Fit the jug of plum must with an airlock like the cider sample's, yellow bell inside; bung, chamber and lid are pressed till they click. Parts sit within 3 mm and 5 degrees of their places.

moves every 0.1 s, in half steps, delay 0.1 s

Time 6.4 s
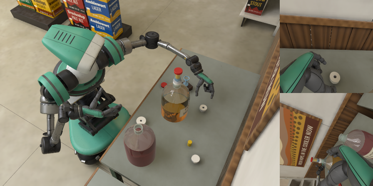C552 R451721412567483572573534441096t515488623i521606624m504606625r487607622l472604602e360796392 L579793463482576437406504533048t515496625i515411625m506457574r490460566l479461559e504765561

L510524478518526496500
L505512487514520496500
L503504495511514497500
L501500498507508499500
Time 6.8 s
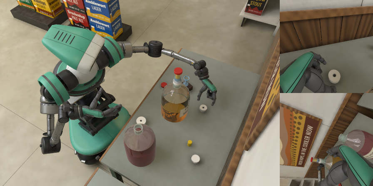C552 R451721412567483572573534441096t515488623i521606624m504606625r487607622l472604602e360796392 L581799459473583452414501551048t515496625i515411625m506457574r490460566l479461559e508770548

L500500500503504499500
hold
hold
hold
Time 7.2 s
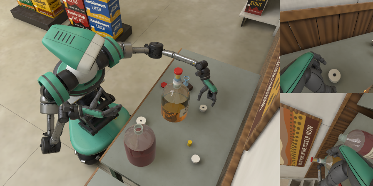C552 R451721412567483572573534441096t515488623i521606624m504606625r487607622l472604602e360796392 L581800459471585455416500554048t515496625i515411625m506457574r490460566l479461559e509770545

L500498500
hold
L500496500
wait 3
L491514488t500497500i500504500
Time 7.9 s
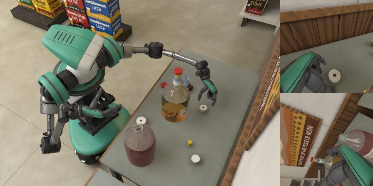C552 R451721412567483572573534441096t515488623i521606624m504606625r487607622l472604602e360796392 L581799458471585455416500554048t515496625i515411625m506457574r490460566l479461559e509769545

L481528476t500496500i500505500
L482536474i500505500
L488532484t500496500i500505500
L495524493i500505500
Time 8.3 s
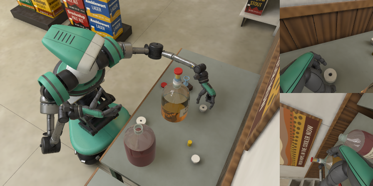C552 R451721412567483572573534441096t515488623i521606624m504606625r487607622l472604602e360796392 L579803455471585455416500554043t516493625i515414625m506457574r490460566l479461559e509771545

L497516496t500497500i500505500
L500508500t500497500i500505500
Lt500497500i500505500
Lt500497500i500505500
